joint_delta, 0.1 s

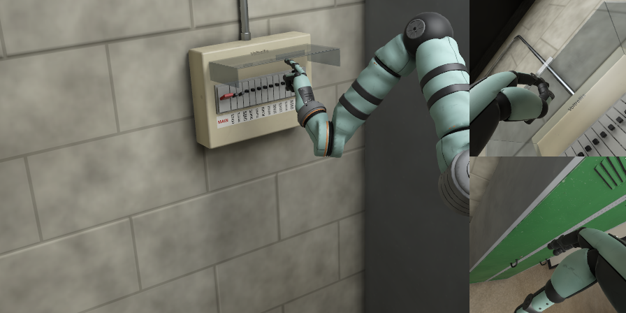R joints 153 39 -79 80 -108 126 -148, 277 44 1582, 0 0 -100, 100 0 0, 81, tips 13 -10 103, 18 89 104, 3 90 105. L joints 137 40 136 120 149 117 -15, 383 616 1459, 71 71 -6, -8 -1 -100, 0, tips 28 -66 79, 24 -92 102, 4 -34 54. Torso joints 420. Camera -1021 362 1803, 91 25 -34, 24 -97 -7

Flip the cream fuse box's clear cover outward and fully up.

R499501500501500499500500 L550507501493518433514500t500500500i500498499m500500500
